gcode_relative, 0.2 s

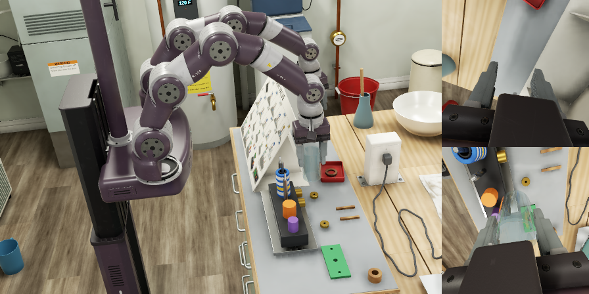R 490 -177 261, 1 0 -100, 100 -1 1, 52. L 590 216 203, 12 0 -99, -98 -17 -12, 51. Base. Camera 221 -1419 1131, 1 84 -54, 99 -7 -9

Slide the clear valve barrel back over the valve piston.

T1 G91 G1 X-31.0 Y43.6 Z3.8 A0.0 B0.0 C0.0 S44.0
T2 G91 G1 X-0.1 Y0.4 Z-0.1
